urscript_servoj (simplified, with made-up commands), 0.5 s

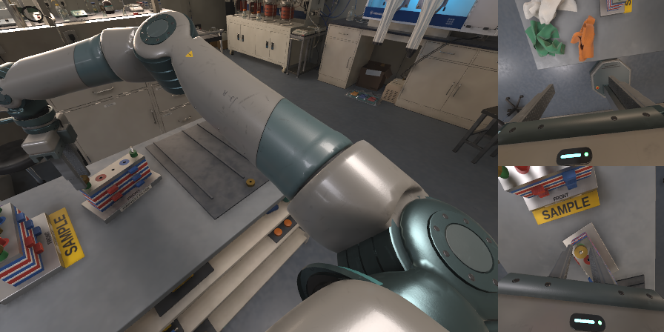R joints 106 4 -118 59 118 -77 163, 733 -9 139, 0 0 -100, 91 -42 0, 39. L joints 136 68 -94 120 -53 113 -120, 385 379 380, -1 -1 -100, 0 -100 1, 128. Torso joints 699. Base. Head -43 42. Camera 116 -55 571, 54 -51 -67, -69 -73 0
right: servoj([1.8570, 0.0664, -2.0524, 1.0360, 2.0592, -1.3414, 2.8446])
right: rq_move(177)
left: servoj([2.3676, 1.1848, -1.6356, 2.0991, -0.9336, 1.9756, -2.0998])
left: rq_move(0)
set_torso([0.699])
set_base([0.000, 0.000, 0.0000])
set_head([-0.7559, 0.7393])

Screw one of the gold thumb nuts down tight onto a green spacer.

right: servoj([1.8420, 0.0740, -2.0159, 1.0348, 2.0245, -1.3637, 2.4741])
left: servoj([2.3684, 1.1844, -1.6353, 2.0982, -0.9329, 1.9763, -2.0999])
set_base([0.000, 0.000, 0.0003])
set_head([-0.7539, 0.7386])
